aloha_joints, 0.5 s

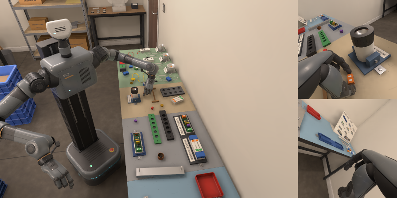R joints -2 72 -10 118 32 -42 32, 585 -391 156, 32 -14 -94, 94 19 29, 29, tips 16 15 123, 26 77 125, 6 44 75, -13 40 67. L joints -40 50 31 113 96 -84 -53, 259 465 21, -26 -15 -95, -69 72 7, 16, tips 17 -23 123, 25 -68 125, 6 -43 75, -13 -40 66. Torso joints 651. Base. Camera 1154 -430 1050, -52 55 -65, 72 69 0
[-0.691, 0.867, 0.535, 1.977, 1.670, -1.470, -0.918, 0.17, 0.017, -0.023, 0.123, 0.025, -0.068, 0.125, 0.006, -0.043, 0.075, -0.013, -0.040, 0.066, -0.043, 1.262, -0.179, 2.059, 0.566, -0.738, 0.565, 0.30, 0.016, 0.015, 0.123, 0.026, 0.077, 0.125, 0.006, 0.044, 0.075, -0.013, 0.040, 0.067, 0.651, 0.000, 0.000, 0.000]

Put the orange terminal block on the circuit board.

[-0.691, 0.867, 0.535, 1.978, 1.670, -1.470, -0.917, 0.06, 0.017, -0.030, 0.123, 0.025, -0.061, 0.125, 0.006, -0.044, 0.074, -0.013, -0.041, 0.066, -0.043, 1.262, -0.179, 2.058, 0.566, -0.738, 0.565, 0.30, 0.017, 0.015, 0.123, 0.026, 0.077, 0.125, 0.006, 0.044, 0.075, -0.013, 0.040, 0.067, 0.651, 0.000, 0.000, 0.000]
